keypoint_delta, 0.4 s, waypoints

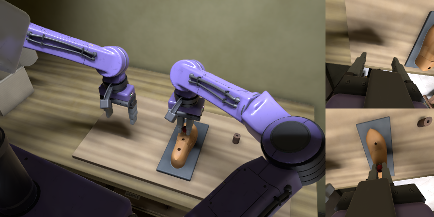R 61 637 571, 1 100 1, 94 0 -35, 16. L -140 622 615, 0 100 1, 93 0 -37, 76. Base. Camera 755, -1 69 72, 100 1 0

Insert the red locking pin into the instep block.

R502530501515500492485500504 L501502502500500500500500500 B500500500
